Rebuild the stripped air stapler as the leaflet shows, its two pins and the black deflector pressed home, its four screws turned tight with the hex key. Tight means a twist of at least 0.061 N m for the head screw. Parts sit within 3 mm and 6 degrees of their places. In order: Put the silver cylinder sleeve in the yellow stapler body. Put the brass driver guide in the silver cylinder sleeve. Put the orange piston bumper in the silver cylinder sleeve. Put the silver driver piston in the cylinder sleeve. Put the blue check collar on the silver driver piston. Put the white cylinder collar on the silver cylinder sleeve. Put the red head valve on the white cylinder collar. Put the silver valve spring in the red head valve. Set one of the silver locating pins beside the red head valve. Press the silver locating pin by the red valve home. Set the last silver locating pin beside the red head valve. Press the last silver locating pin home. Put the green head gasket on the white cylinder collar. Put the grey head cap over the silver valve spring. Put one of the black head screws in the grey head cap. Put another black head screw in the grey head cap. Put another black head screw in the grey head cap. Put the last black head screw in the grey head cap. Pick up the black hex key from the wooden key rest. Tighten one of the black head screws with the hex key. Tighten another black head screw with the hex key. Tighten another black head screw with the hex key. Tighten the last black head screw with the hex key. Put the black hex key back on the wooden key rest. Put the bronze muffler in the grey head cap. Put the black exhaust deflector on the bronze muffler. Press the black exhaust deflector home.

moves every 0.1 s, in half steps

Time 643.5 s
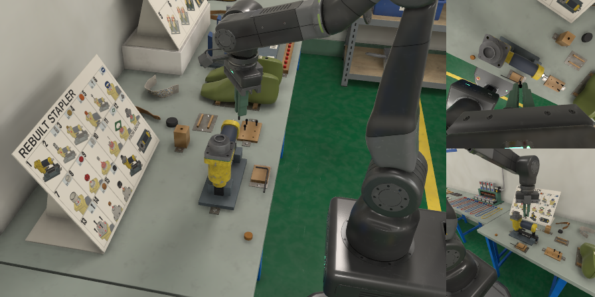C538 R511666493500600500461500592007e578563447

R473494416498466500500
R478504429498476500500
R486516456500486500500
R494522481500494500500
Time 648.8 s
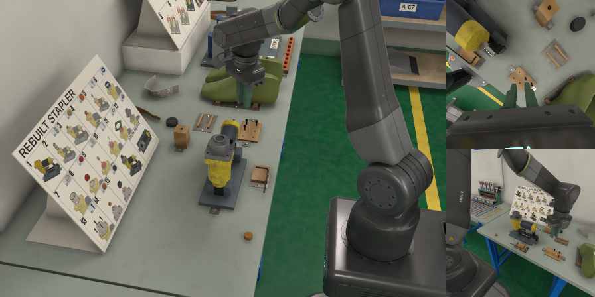C538 R516690539500600499440501580016e556574475

R506578538500496502500
R504566520
R503548505
R502524500502500500500
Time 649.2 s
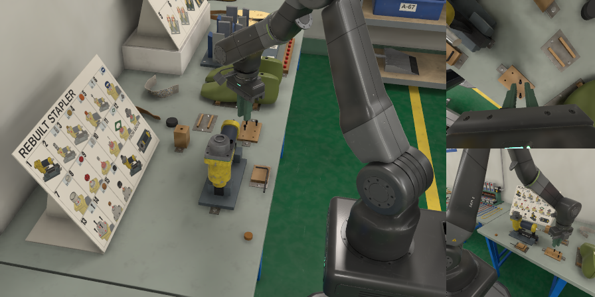C538 R517704543500600500438500579016e550581485

hold
hold
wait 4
R501498496
hold
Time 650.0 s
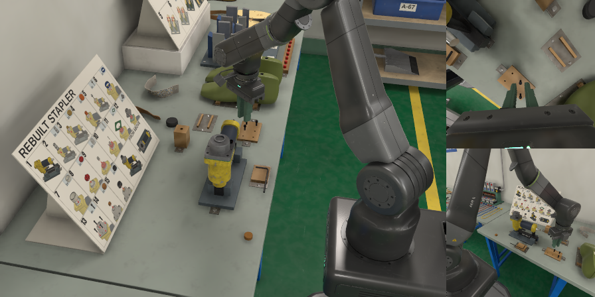C538 R517704543500600500438500579016e550581485

hold
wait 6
R502514498
R502530498
R502536498
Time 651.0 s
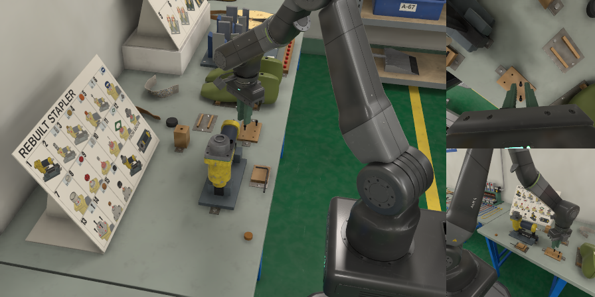C538 R517706543500600500438500579016e548582486

R502530498
R502516498
hold
hold
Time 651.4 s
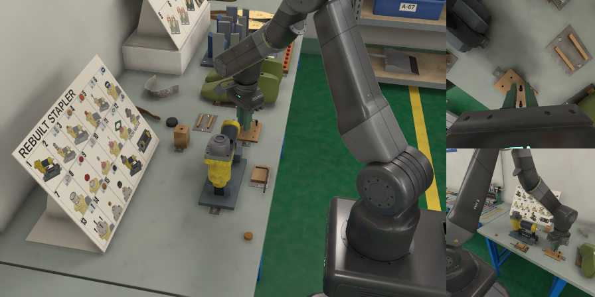C538 R517712543500600500438500579016e546584488

R502498498500502500484
hold
hold
hold
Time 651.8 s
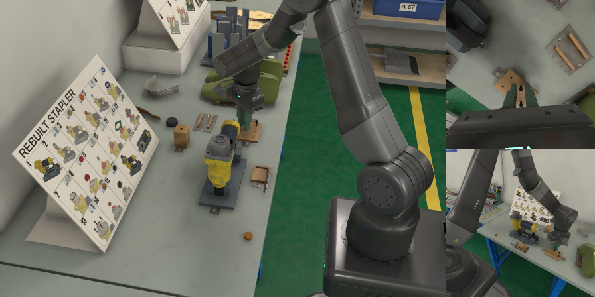C538 R517712543500600500439500579009e546584488

hold
hold
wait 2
R502476498
R499454496
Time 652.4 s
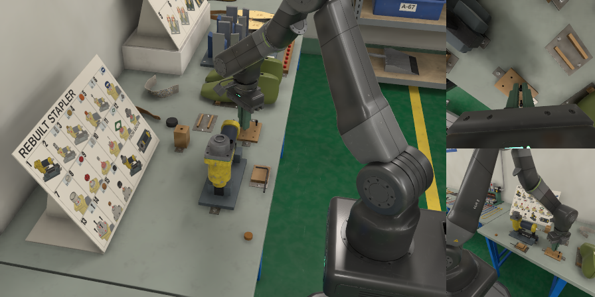C538 R517710543500600500439500579007e547583488

R497438486
R493430475
R487422458
R484416444500502500500
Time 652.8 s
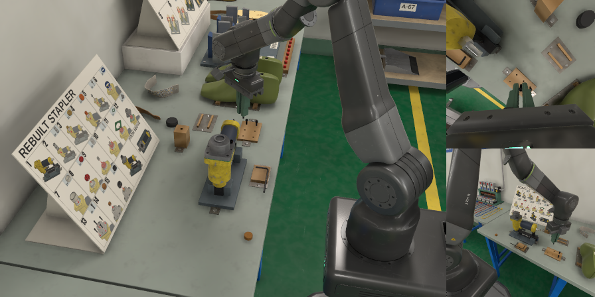C538 R515695538500600500439500579007e553576478

R480416437
R479420433500502500500
R478422429
R476424427498502500500
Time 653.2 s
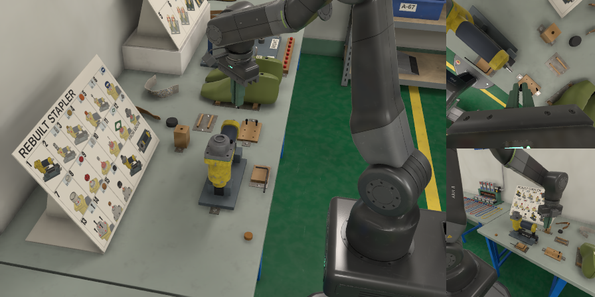C538 R511679526500600501440499580007e561569463

R476428427498504500500
R476430426
R475432422500502500500
R472436418500504500500
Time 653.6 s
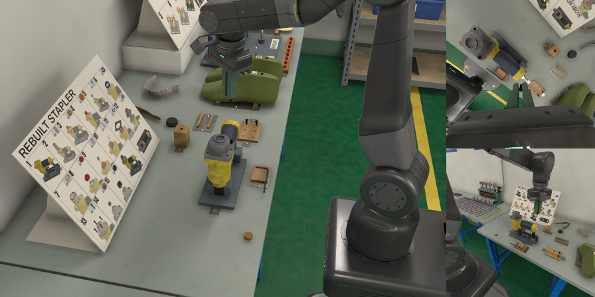C538 R505661507500600501442499582007e570565452

R471440416
R471448414498502500500
R470460410498502500500
R469474406498502500500
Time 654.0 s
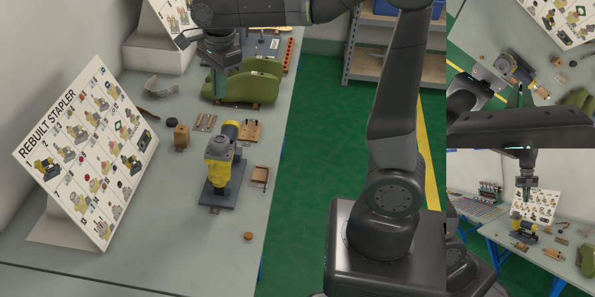C538 R498650488500600501444499583007e576564446

R471504412498502500500
R474534426498502500500
R480566447
R489584468500502500500
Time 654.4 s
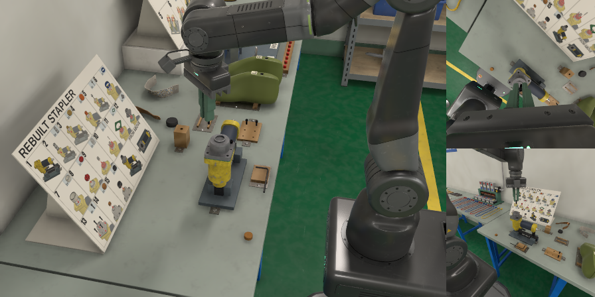C538 R493654473500600500445500584007e573564443

R497576484
R501552496
R502526500
hold
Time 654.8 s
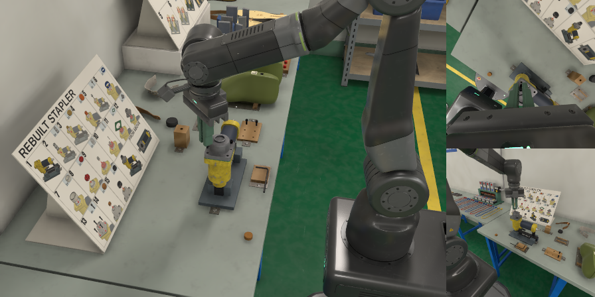C538 R492669470500600500446500584007e568565444

hold
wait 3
R500500502
hold
hold
